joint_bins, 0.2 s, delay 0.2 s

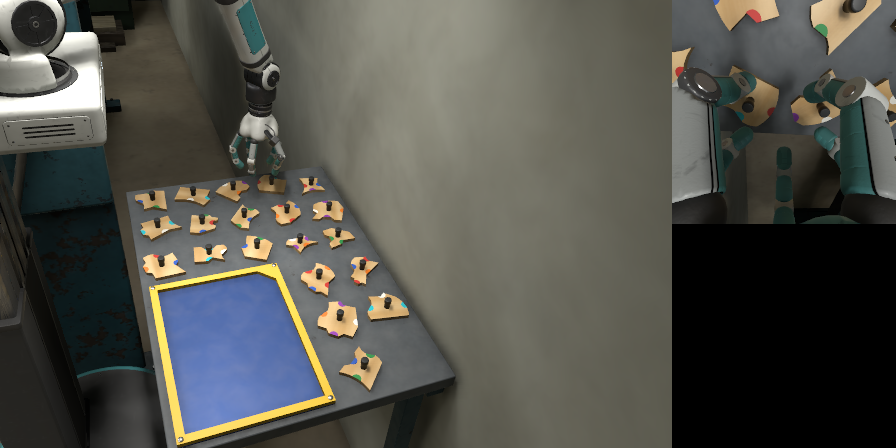R joints -33 67 88 0 28 -102, 505 287 929, -6 -4 -100, -70 71 2, 76, tips 0 -54 147, 41 -13 147, 25 34 147, -25 34 147, -41 -13 147. Torso joints 966. Base. Camera 219 -977 1751, 31 73 -62, 94 -32 9

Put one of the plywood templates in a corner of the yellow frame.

129 134 118 128 129 114 67 128 134 128 122 130 128 125 123 128 131 123 128 133 130 128 128 128 128 128
